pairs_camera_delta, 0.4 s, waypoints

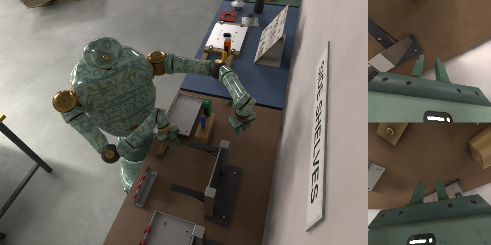R -45 130 1361, 40 78 49, 75 -58 31, 28. L 268 38 1205, 12 56 82, 88 -44 17, 28. Base. Camera 1273, -7 -60 -80

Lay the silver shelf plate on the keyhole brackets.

R: position x=-1 y=-1 z=+0 rotation rx=-0.1 ry=+0.1 rz=-0.1 | L: position x=-1 y=-1 z=+0 rotation rx=+0.0 ry=+0.0 rz=+0.0 | base forward=-15 left=-28 turn_left=+6.7
